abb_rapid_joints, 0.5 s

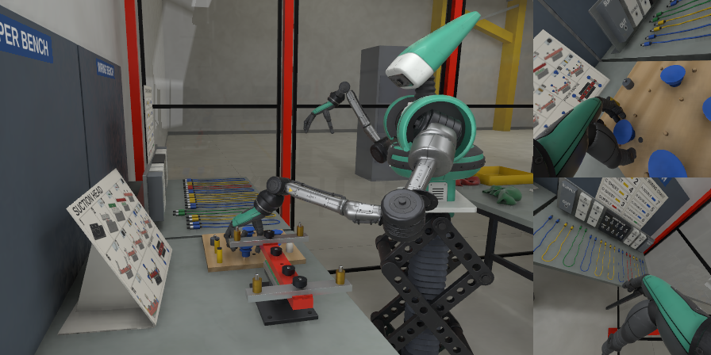R joints 17 55 38 114 63 -111 0, 377 -481 304, 0 0 -100, 100 0 0, 96, tips 15 -12 123, 21 106 124, 4 106 125, -13 107 122, -28 104 102. L joints 27 49 -28 101 40 -63 23, 537 281 27, 1 0 -100, -99 12 -1, 56, tips 15 -11 124, 23 -82 125, 6 -82 126, -10 -40 66, -21 -39 59. Torso joints 312. Base. Camera 279 1348 463, 18 -96 -20, -98 -18 1
T_ROB_R: MoveAbsJ [17.5,55.0,38.3,113.8,63.3,-110.9,0.0], vmax, fine, tool0;
T_ROB_R: g_MoveTo 96.0;
T_ROB_R: Set_thumb [15.0,-12.0,123.1];
T_ROB_R: Set_index [21.1,105.7,124.2];
T_ROB_R: Set_middle [4.0,106.3,125.3];
T_ROB_R: Set_ring [-12.5,106.7,121.6];
T_ROB_R: Set_little [-28.1,104.4,102.2];
T_ROB_L: MoveAbsJ [26.8,49.4,-28.2,100.9,40.3,-62.7,22.6], vmax, fine, tool0;
T_ROB_L: g_MoveTo 55.9;
T_ROB_L: Set_thumb [14.9,-11.1,124.1];
T_ROB_L: Set_index [23.4,-82.0,125.3];
T_ROB_L: Set_middle [6.0,-82.0,125.6];
T_ROB_L: Set_ring [-9.7,-40.1,66.0];
T_ROB_L: Set_little [-21.3,-38.7,59.2];
Set_torso [311.6];
Set_base [0.0,0.0,0.0];

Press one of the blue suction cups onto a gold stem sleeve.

T_ROB_R: Set_thumb [14.9,-12.0,123.1];
T_ROB_L: MoveAbsJ [27.1,49.3,-28.4,100.8,40.2,-63.3,22.5], vmax, fine, tool0;
T_ROB_L: g_MoveTo 26.5;
T_ROB_L: Set_thumb [14.9,-25.9,124.2];
T_ROB_L: Set_index [23.5,-66.5,125.3];
T_ROB_L: Set_middle [5.9,-65.3,125.6];
T_ROB_L: Set_ring [-9.8,-40.3,65.8];
T_ROB_L: Set_little [-21.0,-38.6,58.8];
Set_base [-0.2,0.1,0.0];
